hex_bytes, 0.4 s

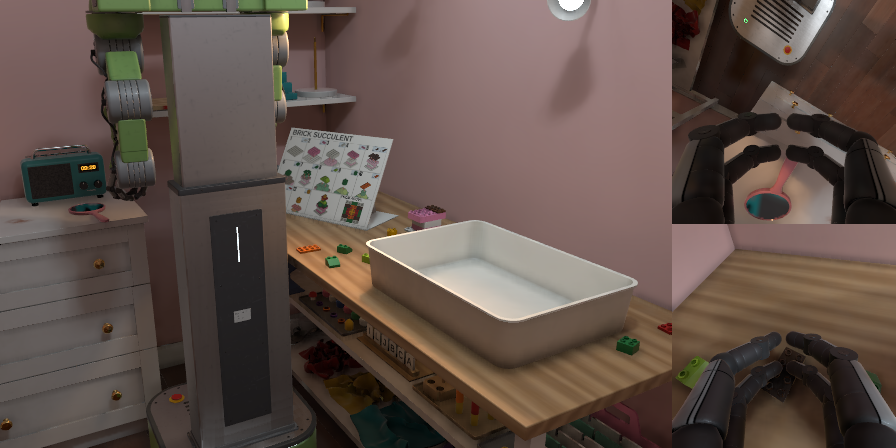R -210 586 2404, 58 59 56, 69 0 -72, 4, tips 18 -10 147, 18 10 146, -18 10 146, -18 -10 146. L -622 507 1843, 0 100 0, -53 0 -85, 4, tips 18 10 131, 18 -11 130, -18 -10 131, -18 10 131. Base. Camera 627, 0 30 95, 100 1 0

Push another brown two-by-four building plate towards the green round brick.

75A8377DB800800800F72800800800800800800800800800800800800801805800800800800F6A800800800800800800800800800800800800800800800
